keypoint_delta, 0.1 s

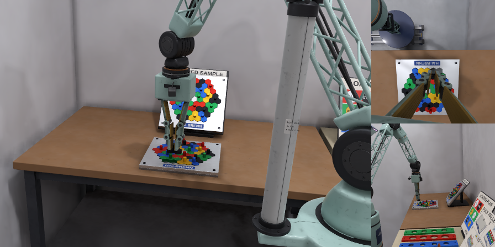R -13 519 1252, 2 100 1, -97 1 26, 11. Base. Camera 609, 2 34 94, 100 -5 0

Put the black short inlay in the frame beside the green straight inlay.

R489507496486500500506500492
